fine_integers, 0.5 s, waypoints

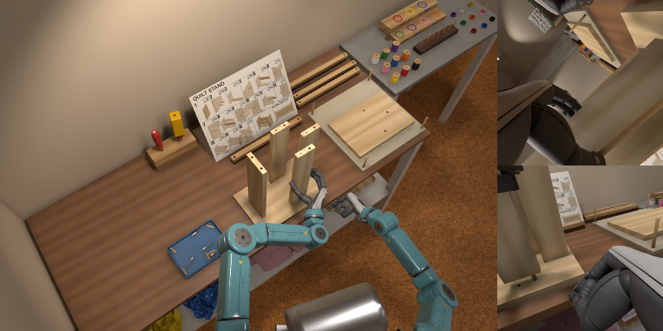R 632 -100 862, 5 76 -64, 100 -7 0, 0, tips 21 44 80, 17 47 124, 6 43 75. L 665 23 1025, 82 57 1, -57 82 2, 65, tips 15 -6 124, 21 -85 125, 4 -86 125. Base. Camera -90 180 2397, 51 2 -86, 0 -100 -2
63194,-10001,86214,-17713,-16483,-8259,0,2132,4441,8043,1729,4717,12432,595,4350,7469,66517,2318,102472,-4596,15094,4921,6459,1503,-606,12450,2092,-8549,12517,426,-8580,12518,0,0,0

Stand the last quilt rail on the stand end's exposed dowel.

63189,-10007,86219,-17714,-16482,-8260,0,2194,4465,8107,1710,4834,12516,594,4349,7459,66340,2214,102610,-4582,15095,4937,4936,1492,-2644,12337,2072,-7372,12438,448,-7784,12418,5,26,-1
